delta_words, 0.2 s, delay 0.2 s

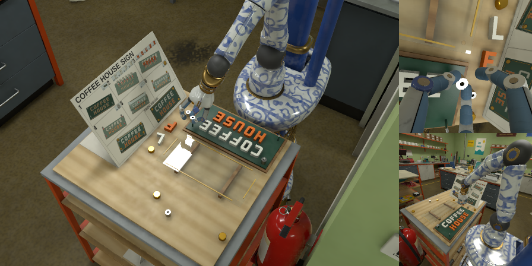R -19 1120 957, -35 93 -7, -64 -18 74, 22, tips 0 -16 147, 22 12 146, -13 9 148. Base. Camera 1209, 1 79 62, 100 -1 0

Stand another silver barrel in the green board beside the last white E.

R down 2 away 6 close 15t500508496i500501500m508489494 B500500500
